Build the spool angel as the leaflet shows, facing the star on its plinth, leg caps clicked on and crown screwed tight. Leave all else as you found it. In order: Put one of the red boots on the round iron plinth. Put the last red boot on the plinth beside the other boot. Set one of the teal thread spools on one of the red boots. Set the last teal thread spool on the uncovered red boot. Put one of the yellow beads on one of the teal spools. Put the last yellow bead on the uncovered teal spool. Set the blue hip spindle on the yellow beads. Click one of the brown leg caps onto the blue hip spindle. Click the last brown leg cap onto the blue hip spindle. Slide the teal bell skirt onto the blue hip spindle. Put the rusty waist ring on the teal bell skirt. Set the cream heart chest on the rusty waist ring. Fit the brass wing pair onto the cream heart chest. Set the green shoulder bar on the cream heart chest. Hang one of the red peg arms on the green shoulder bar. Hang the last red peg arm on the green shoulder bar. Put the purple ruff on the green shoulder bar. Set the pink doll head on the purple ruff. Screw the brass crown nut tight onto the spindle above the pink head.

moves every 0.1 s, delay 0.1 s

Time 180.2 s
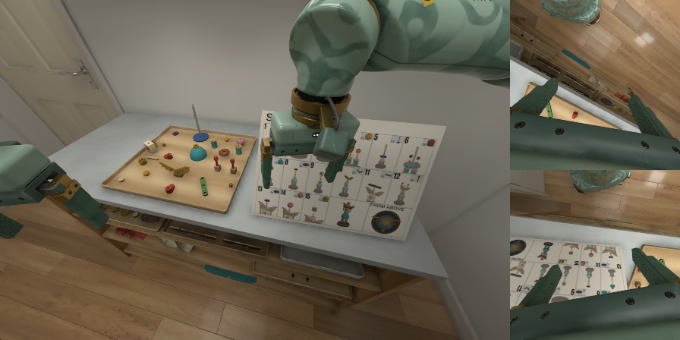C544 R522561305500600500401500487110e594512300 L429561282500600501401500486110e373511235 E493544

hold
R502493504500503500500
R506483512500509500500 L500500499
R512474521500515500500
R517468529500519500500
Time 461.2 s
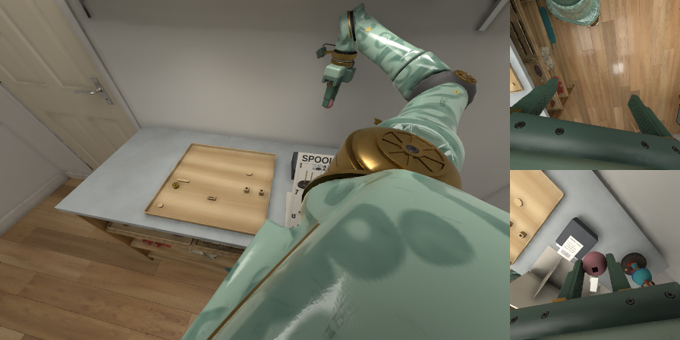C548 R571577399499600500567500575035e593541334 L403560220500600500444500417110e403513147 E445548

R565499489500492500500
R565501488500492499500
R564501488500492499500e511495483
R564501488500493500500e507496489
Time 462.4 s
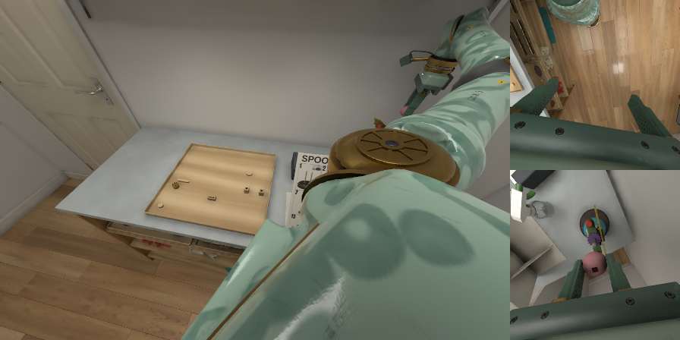C548 R633579388499600500545500589035e601533324 L403561220500600500444500417110e403514147 E445548

hold
hold
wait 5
R499501501
R498503501
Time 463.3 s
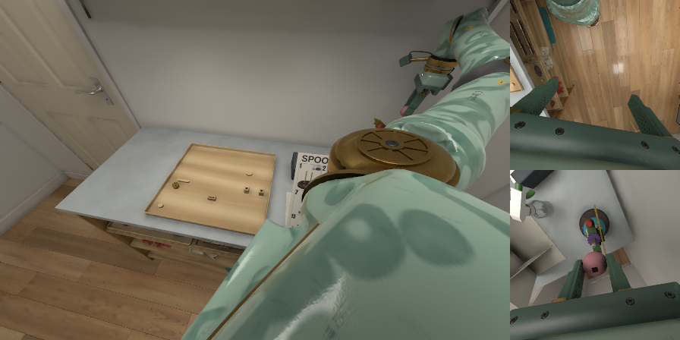C548 R633579389500600500545500589035e601533324 L403561220500600500444500417110e403514147 E445548

R497504502
R497504502
R497504501
R497504501
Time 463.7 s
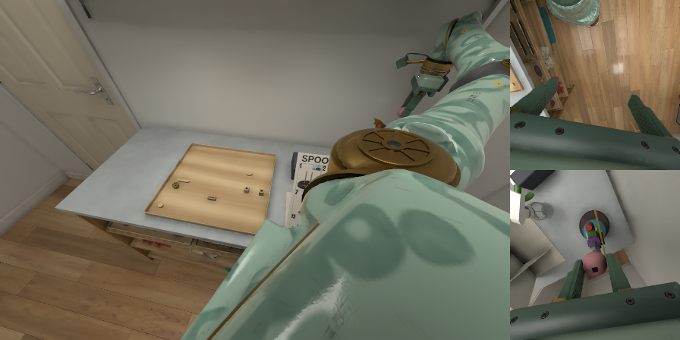C548 R632581389500600500545500589035e601534324 L403561220500600500444500417110e403514147 E445548

R497504501
R497504502
R498505501
R498505501
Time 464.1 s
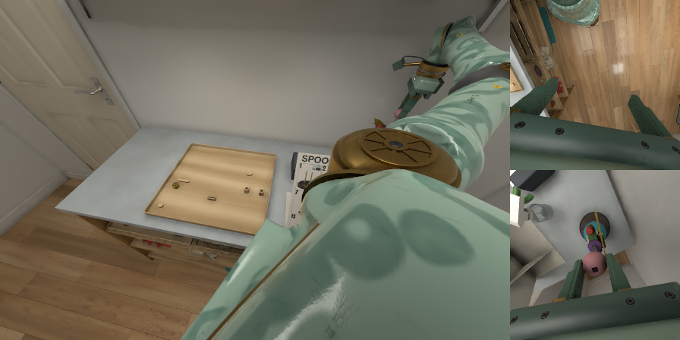C548 R630582390500600500545500589035e601535324 L403561220500600500444500417110e403514147 E445548

R499505500
R499505500
R500505500
R500506500
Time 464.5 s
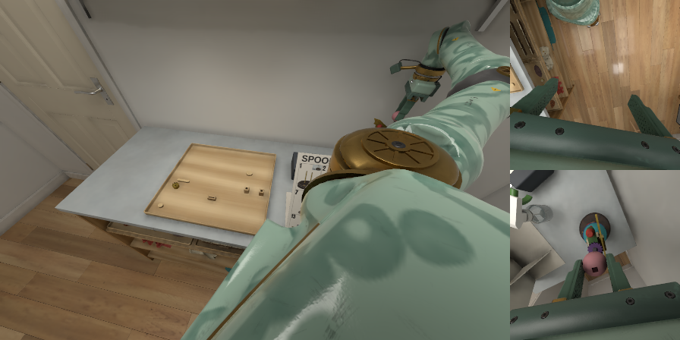C548 R630585390500600500545500589035e602536324 L403561220500600500444500417110e403514147 E445548

R500506500
R500505500
R500504499
hold
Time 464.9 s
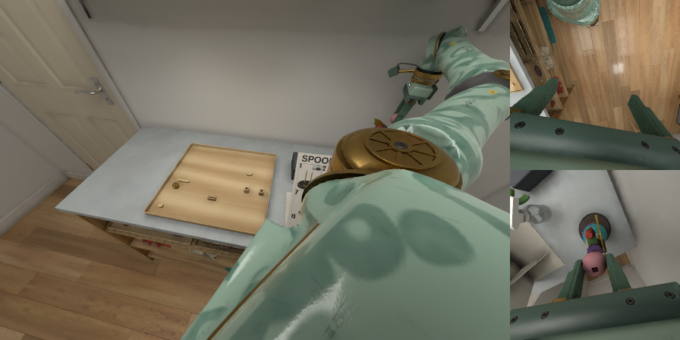C548 R630587390500600500545500589035e602537324 L403561220500600500444500417110e403514147 E445548

hold
hold
hold
R500509500
R500517500
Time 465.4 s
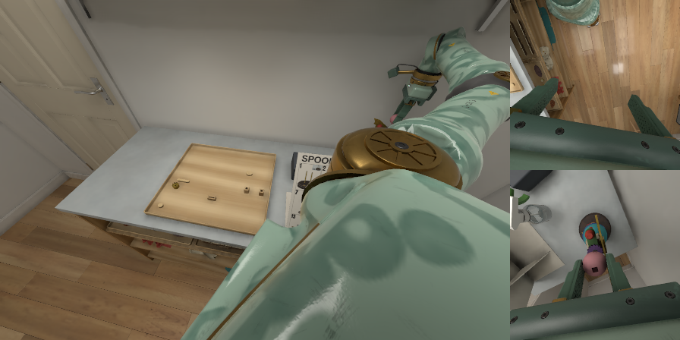C548 R630588390500600500545500589035e602538323 L403561220500600500444500417110e403514147 E445548

R500518500
R501512500
R500506499
R500501499500500500510
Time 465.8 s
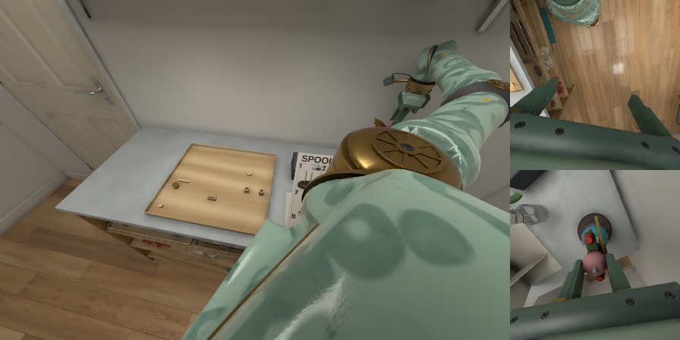C548 R630594390500600500545500589035e602541323 L403561220500600500444500417110e403514147 E445548

R500501500
hold
hold
hold
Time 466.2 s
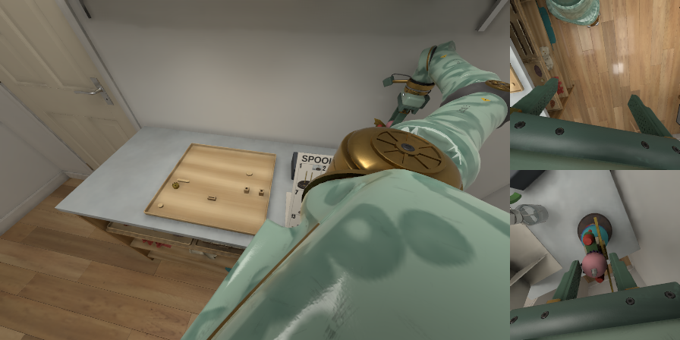C548 R630595390500600500545500589045e602541323 L403561220500600500444500417110e403514147 E445548

R500499499
hold
hold
hold
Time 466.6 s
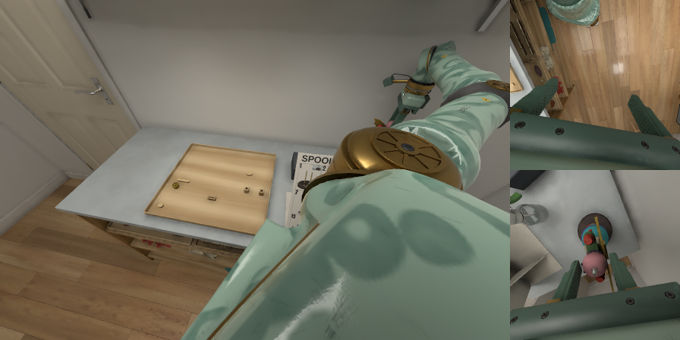C548 R630595390500600500545500589045e602541323 L403561220500600500444500417110e403514147 E445548

hold
R501499499
hold
hold
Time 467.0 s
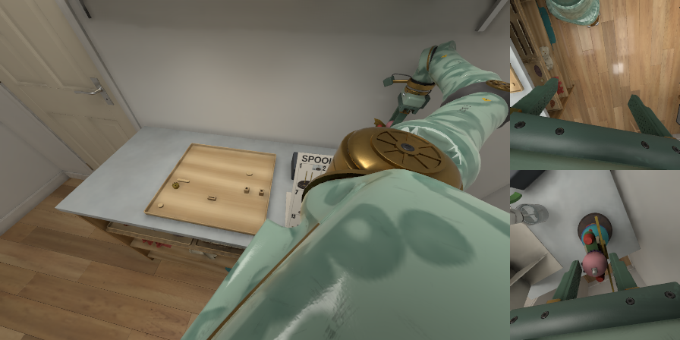C548 R630594390500600500545500589045e602541323 L403561220500600500444500417110e403514147 E445548

hold
R500488500e499498499
R497478500500501500500
R486478500500503500500
R473486501500506500496
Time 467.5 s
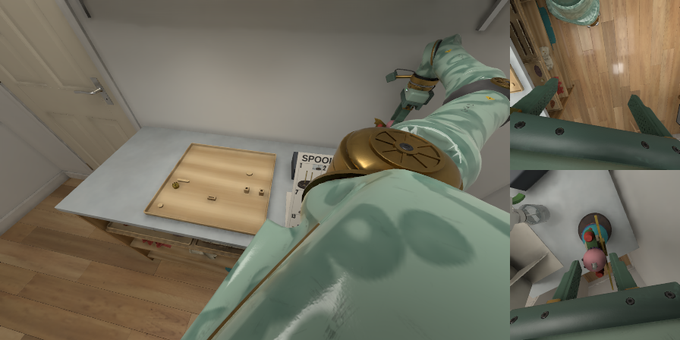C548 R630590390499600500545500589045e602539323 L403560220500600500444500417110e403514147 E445548

R456500502500509500500
R444513503500511500500e506515490
R438520503500512501500e502523496
R437521502500513501500
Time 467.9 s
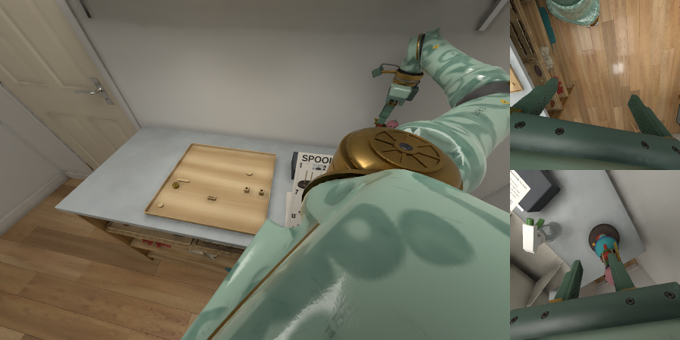C548 R614589391500600500555500583041e605541319 L403561220500600500444500417110e403514147 E445548

R437521500500513500500
R436519498500513500500
R436519496500513501500e492518509
R437518494500513501500e490520511
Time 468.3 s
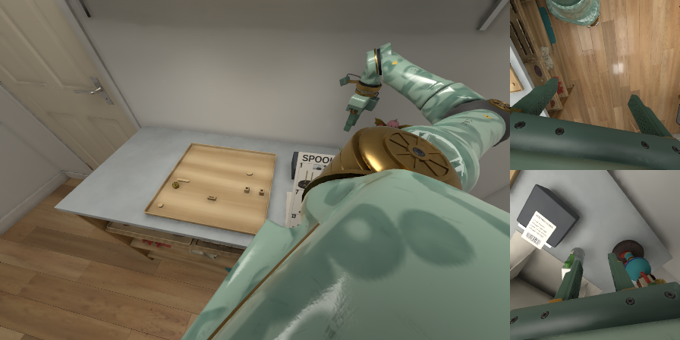C548 R588597391501600501570499572041e604548320 L403560220500600500444500417110e403513147 E445548

R436517493500513501500
R436516490500513501500
R436515489500513501500
R436515488500513501500
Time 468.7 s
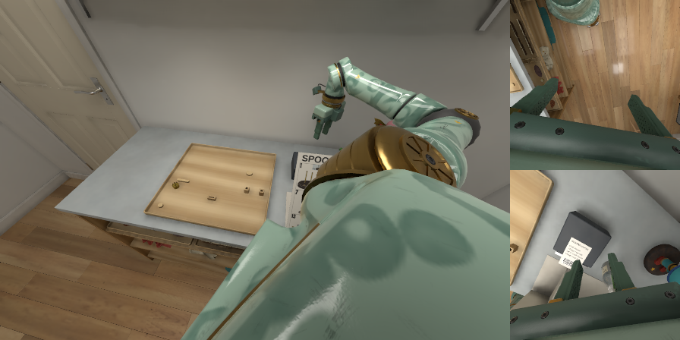C548 R562604388500600501582499557041e599555325 L403560220500600500444500417110e403514147 E445548

R437514487500513501500
R438513487500513501500e478483528
R438513487500513500500e474470532
R438514486500513500500e465470535
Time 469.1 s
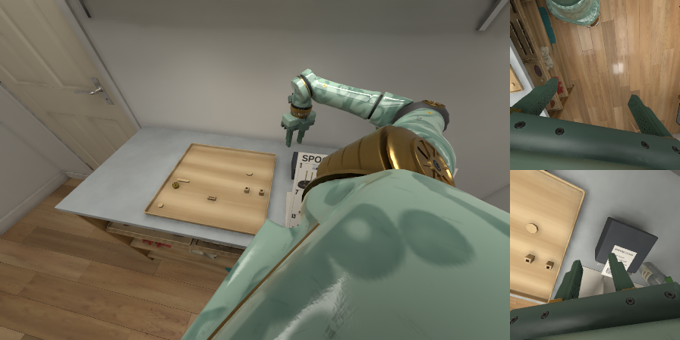C548 R536610382500600501591499541041e591553335 L403560220500600500444500417110e403514147 E445548

R437514487500513501500
R437514487500513501500
R437514487500513501500
R437514486500512501500e443490524
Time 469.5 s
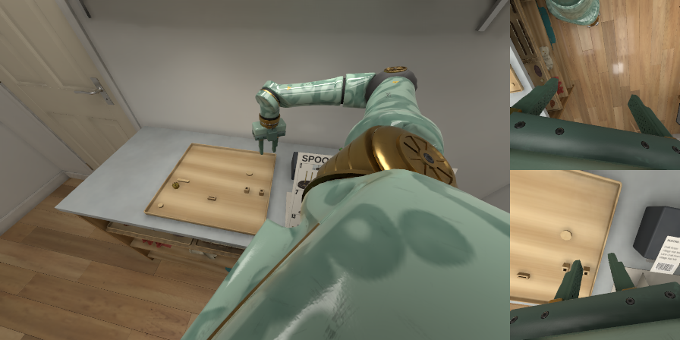C548 R510616377501600501597499523041e574542349 L403561220500600500444500417110e403514147 E445548

R436513487500512501500e441496520
R437514487500513501500e439502515
R436513487500513501500
R436514486500513501500
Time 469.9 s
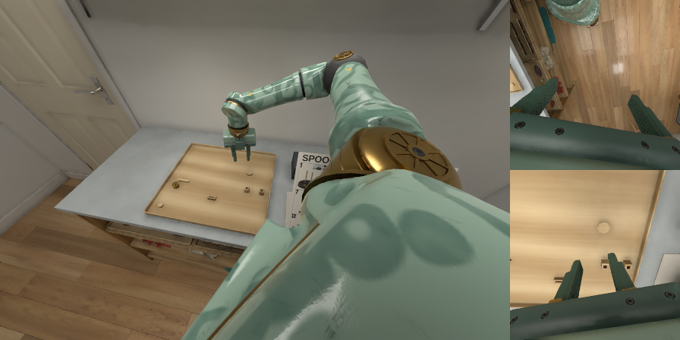C548 R484621371501600500600499506041e550539357 L403560220500600500444500417110e403513147 E445548

R436514487501513501500
R436513487501513501500
R436513487500513501500
R437513487500513501500
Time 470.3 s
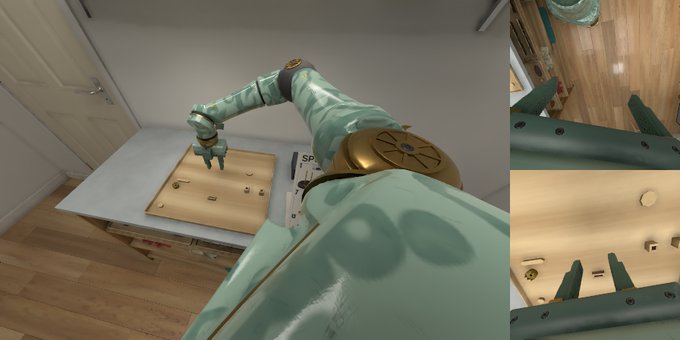C548 R458627365501600500599499487041e524543357 L403561220500600500444500417110e403514147 E445548

R441513487501512501500
R447511489501510501500
R460508492501508501500
R474505495500505501500
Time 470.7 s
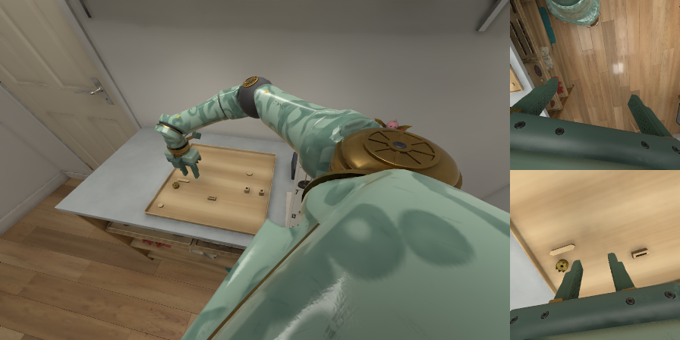C548 R435632359501600500596499471041e501550349 L403561220500600500444500417110e403514147 E445548

R487503497
hold
R499499500501500500500
hold
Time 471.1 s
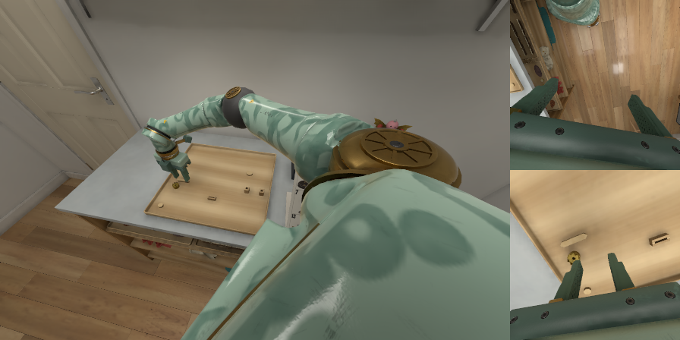C548 R428634357500600500594500466041e494553345 L403561220500600500444500417110e403514147 E445548

hold
hold
hold
R500500501
hold
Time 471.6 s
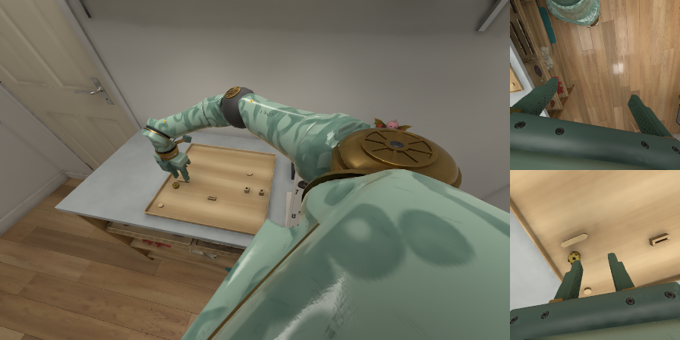C548 R427634358500600500594500466041e494552345 L403561220500600500444500417110e403514147 E445548

hold
R501499500
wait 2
R500500500 B502501500
B506503500
B512506499
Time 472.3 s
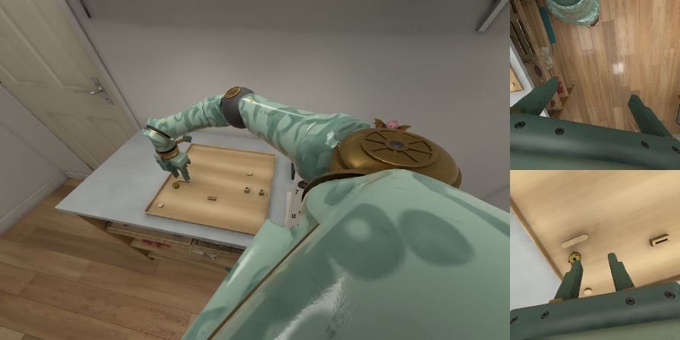C548 R427634358500600500594500466041e494552345 L403560220500600500444500417110e403514147 E445548

B518508499
B521510499
B520509499
B517508498
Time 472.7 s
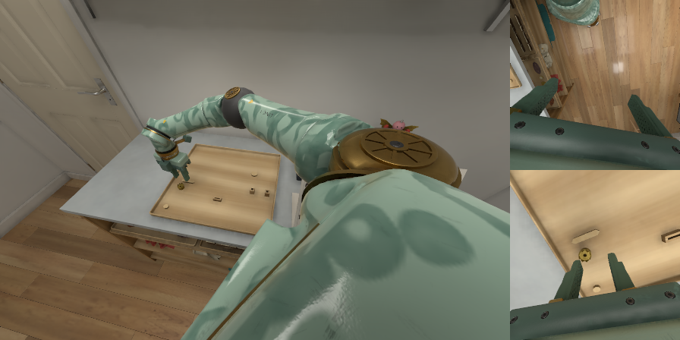C548 R427634358500600500594500466041e494553344 L403561220500600500444500417110e403514147 E445548

B512506499
B506503500
hold
hold
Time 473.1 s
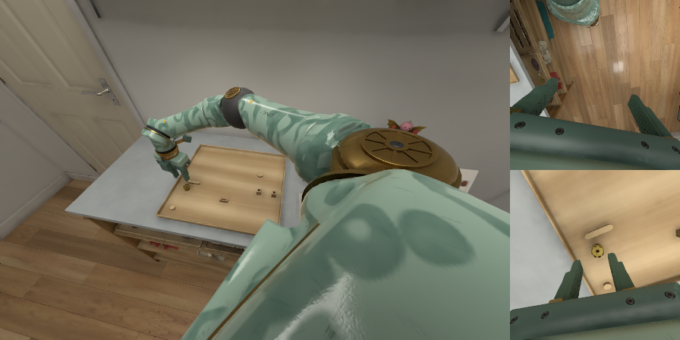C548 R428634358500600500594500466041e494553344 L403561220500600500444500417110e403514147 E445548

hold
hold
hold
R501505499
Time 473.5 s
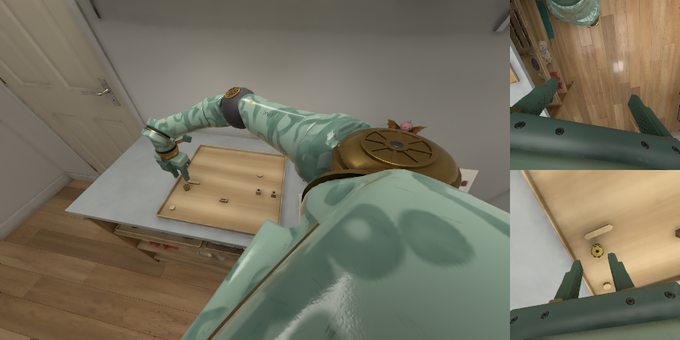C548 R427634358500600500594500466041e494553344 L403561220500600500444500417110e403514147 E445548

R501511499
R501512499
R500509500
R500504500
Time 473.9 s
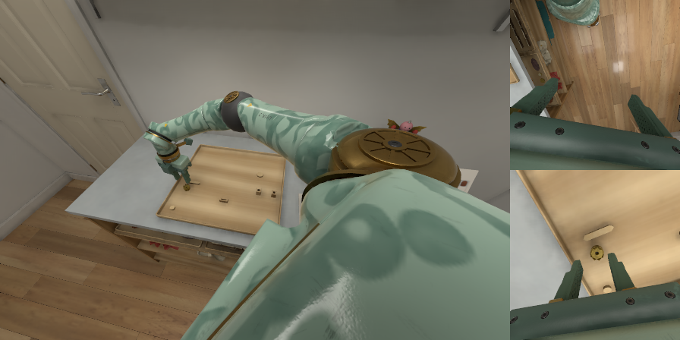C548 R428637358500600500594500466041e493555344 L403561220500600500444500417110e403514147 E445548

hold
hold
R501511497
R501521495
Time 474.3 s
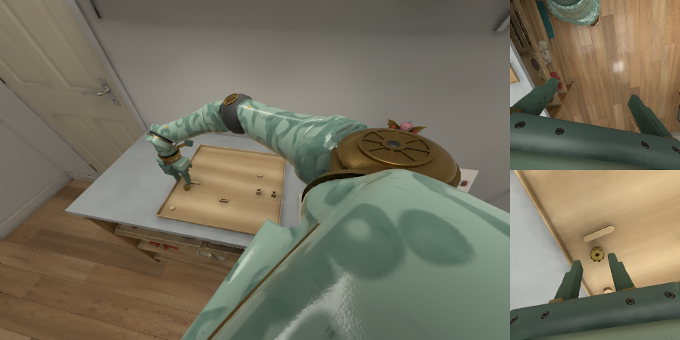C548 R427639358500600500594500466041e493556343 L403561220500600500444500417110e403514147 E445548

R501525495
R501520498
R500514499
R500508500
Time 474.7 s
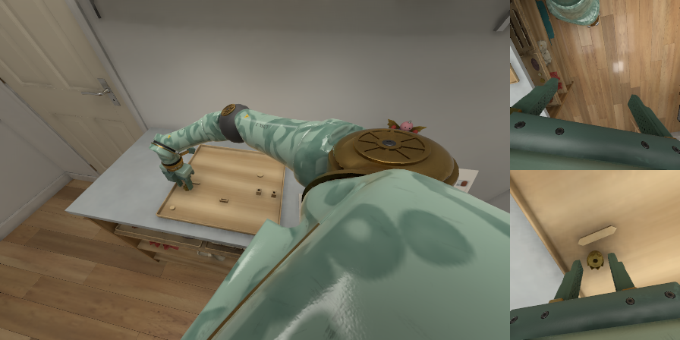C548 R428647356500600500594500466041e491561341 L403561220500600500444500417110e403514147 E445548

R500504500
hold
hold
R501499500500500500460
